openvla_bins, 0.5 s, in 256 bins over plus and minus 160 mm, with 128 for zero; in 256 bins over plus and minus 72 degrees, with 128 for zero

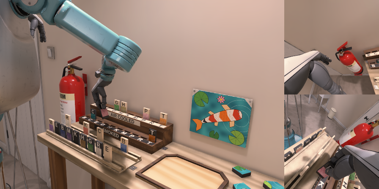R -186 56 1092, 19 98 6, -73 10 68, 4, tips 15 36 124, 21 54 126, 4 55 125. L -502 -262 1126, -3 97 25, -9 25 -96, 96, tips 15 12 123, 21 -106 124, 4 -106 125. Base. Camera 489, 3 -97 -26

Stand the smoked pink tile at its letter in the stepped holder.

198 142 115 137 221 155 0 128 128 128 128 128 128 128 128 128 128 128 128 128 128 128 255 128 128 128 128 128 128 128 128 128 128 128 128
